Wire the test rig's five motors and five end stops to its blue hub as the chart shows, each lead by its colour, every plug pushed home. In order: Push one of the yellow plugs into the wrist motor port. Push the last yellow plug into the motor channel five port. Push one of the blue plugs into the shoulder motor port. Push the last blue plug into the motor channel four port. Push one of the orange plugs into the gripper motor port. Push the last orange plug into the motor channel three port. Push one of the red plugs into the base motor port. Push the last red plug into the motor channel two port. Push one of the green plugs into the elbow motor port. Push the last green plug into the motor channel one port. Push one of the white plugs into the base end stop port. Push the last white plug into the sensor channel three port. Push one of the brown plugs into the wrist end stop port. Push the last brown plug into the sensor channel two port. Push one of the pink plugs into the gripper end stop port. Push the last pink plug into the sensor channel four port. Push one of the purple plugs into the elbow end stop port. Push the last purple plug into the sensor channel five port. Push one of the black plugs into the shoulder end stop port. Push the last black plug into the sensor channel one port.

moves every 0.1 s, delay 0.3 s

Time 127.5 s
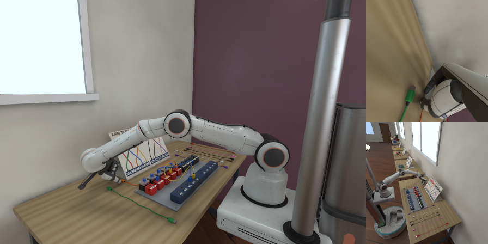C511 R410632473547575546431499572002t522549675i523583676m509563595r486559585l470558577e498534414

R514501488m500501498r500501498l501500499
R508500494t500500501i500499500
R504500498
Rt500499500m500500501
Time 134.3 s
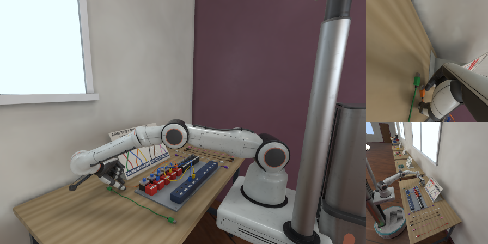C511 R420631462561575526460500592021t521536676i522597678m509561601r486557589l469556580e496545411

Rl500501502
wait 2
R501486500t500505500i499495500
R501471500500500501500
R499459500502497503500i500494500
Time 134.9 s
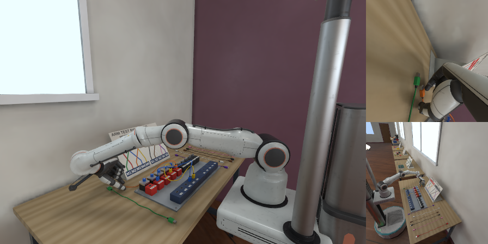C511 R420631462561575526460500592022t521536676i522597678m509561605r486557593l470555585e496545411

R498458500506494505500t500504500i501494500
R496461499510490509500i500495500
R495469499513487512500t500499500i500498499
R495473500515485513500t500504499i500494498m500500499l500500499
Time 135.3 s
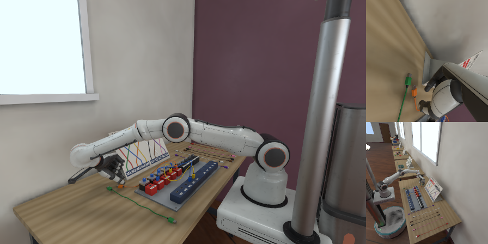C511 R420624462560576527459499591016t521540676i521594678m509561605r486557593l470555585e497537411

R494474500514482514500t500502500i500499500m500500501l501500500
R493475501513478515500t500504499i500496499m500500499l501500499
R494477502511476515500t501509498i502491498m500500496r500500496l501501497
R495481502507476514500t501513496i502487496l501500496
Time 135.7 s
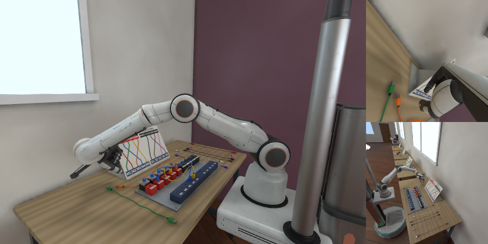C511 R416607464540576552445474579010t521543676i522587677m509562605r486557593l470556585e505517406

R495483503504476512500t501508498i501492498m500500495r500500496l501500496
R496486504503476510500t499492503i498511503m500500503r499500503l500500503
R497488504502477509500m500500503r499500503l500500503
R497489504501477507500m500500503r500500503
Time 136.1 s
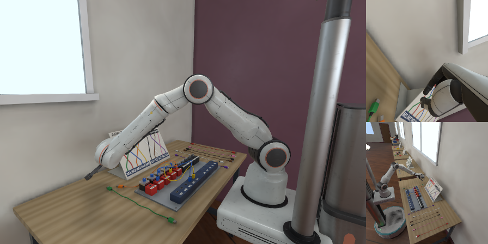C511 R411598465508570571431452555000t522550675i523580676m509562602r486557591l470556582e516501406

R498490504501477506500m500500502r500500502l500500501
R499492504501477504500t500499500
R499493503501477503500
R501494503502477503500
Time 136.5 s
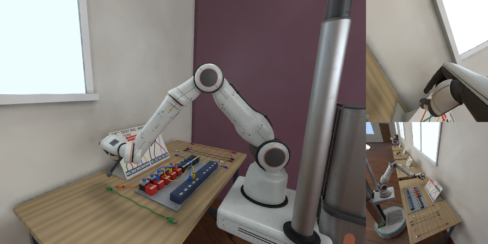C511 R406591466470564570424439523007t522546677i522587678m509562604r486557592l470556584e525492411

R502496503503477503500
R502497503503477502500
R503499502504476502500
R504500502505474502500
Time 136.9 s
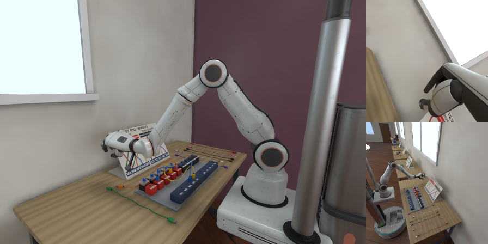C511 R404587466445560559423436494008t522545677i522588678m509562605r486557594l470556584e531489419

R505501501506473501500
R506503502507472500500
R506504502508470500500
R506506502509468499500
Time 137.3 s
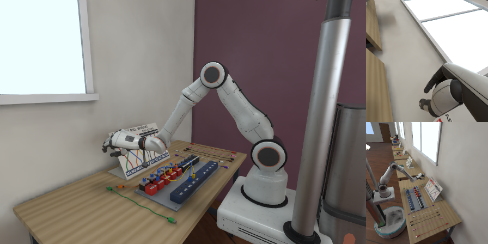C511 R404587465427555540432436463008t522545677i522588678m509562605r486557594l470556584e533490429

R506507501511467498500
R506510501515466496500
R505513500519465494500
R505514500521465493500
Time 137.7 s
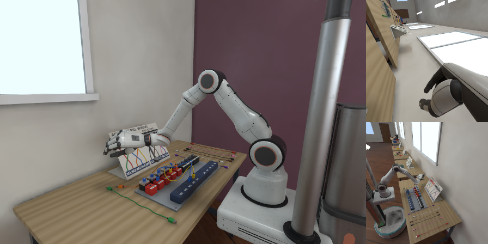C511 R406588463416552512455444430008t522545677i522588678m509562605r486557594l470556584e532496442

R504514500521467493500
R503512500519472494500
R502509499514480495500
R502504499508488497500
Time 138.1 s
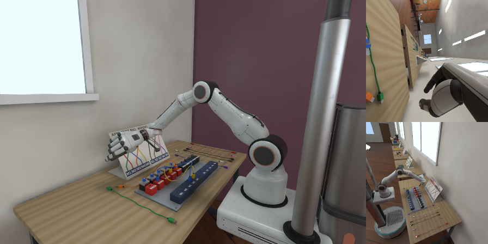C511 R408594461421560485495469405008t522545677i522588678m509562605r486557594l470556584e526508450

hold
R501500500501499499500
hold
hold
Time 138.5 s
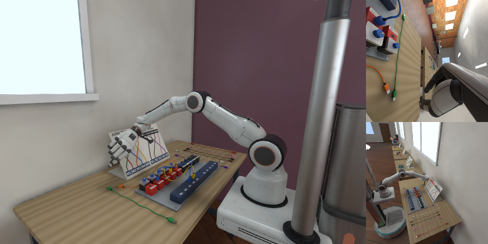C511 R409599460433570475524488404008t522545677i522588678m509562605r486557594l470556584e519518452

R497513503500502501500
R496529505500503501500
R503541506
R513542505500502501500
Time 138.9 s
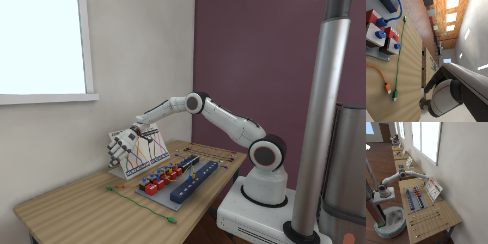C511 R409599460434571475526490404008t522545677i522588678m509562605r486557594l470556584e519518452

R524543504
R529539503
R525532502
R516524502
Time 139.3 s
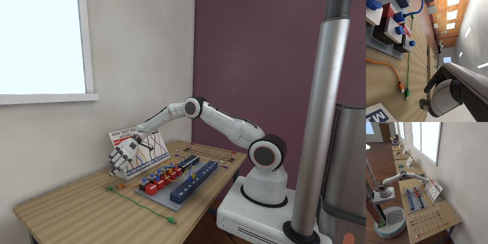C511 R410615462433570477523489403008t522545677i522588678m509562605r486557594l470556584e517524454

R508518501
R503514500
R501508499
hold
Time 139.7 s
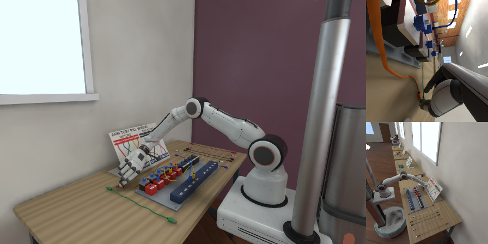C511 R419628463432570477522490403008t522545677i522588678m509562605r486557594l470556584e519525457

Rt507497501
Rt508497501
Rt507500501i500497500
Rt505503501i500495500
Ri501494500
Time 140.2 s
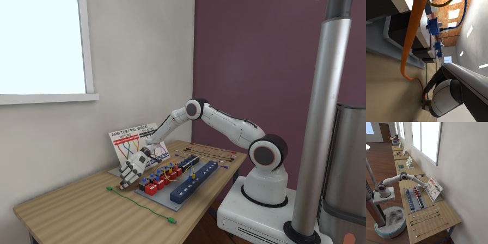C511 R421632463432570478522491403006t516547676i522588678m509562605r486557594l470556584e519526458

Rt505504501i501493500
Rt505505500i501491499
Rt505506500i501490499
Rt505505499i501491498
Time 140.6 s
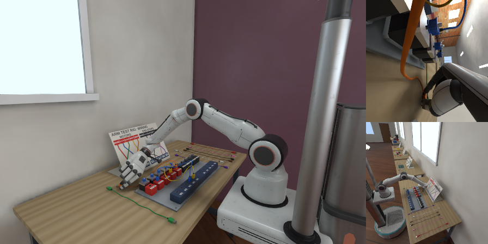C511 R421632463432570478522491403005t516548676i522587679m509562605r486557594l470556584e519526458

Rt506511497i503486495m500500497r500501497l500500498
Rt506518494i503480492m500499495r500500496l501500496
Rt506519494i504478492r500500496l501501496
Rm500500495r500500496l501501496
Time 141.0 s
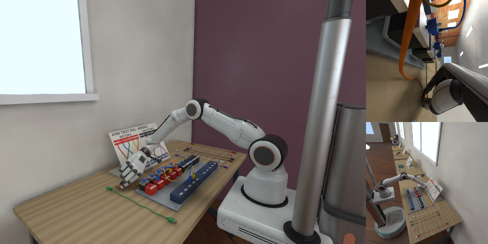C511 R421632463432570477522490403002t516549677i522584680m509562605r486557594l470556584e519526458

Rm500500495r500500496l501501497
Rr500501496l501501497
Rm500500496r500501496l500501497
Rm500500496r500501496l500501497
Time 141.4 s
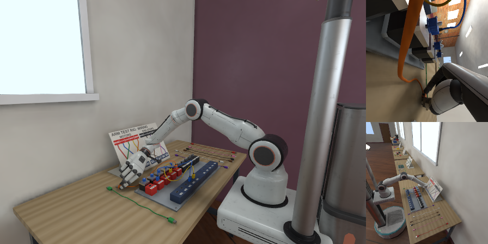C511 R421632463432570477522490403000t517552676i522583679m509561600r486557589l470557580e519527458

R501503499t506520493i504476491m500500496r500501496l500501497
R504492499t506522492i505473490m500501496l500501497
R508477499t506523492r499501498
R513459499500501497500t506525492m500501497r499502498
